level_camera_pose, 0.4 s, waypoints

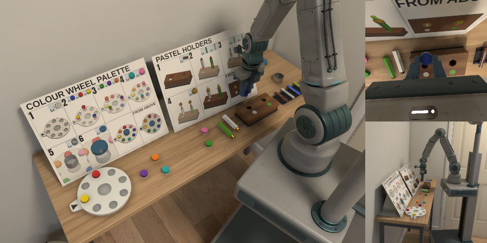R 247 797 885, 0 100 0, 84 0 54, 24. Base. Camera 893, 0 74 67, 100 0 0
R562699471500600500584500554024 B500500500

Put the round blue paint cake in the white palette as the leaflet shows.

R534699446500600499584500554000
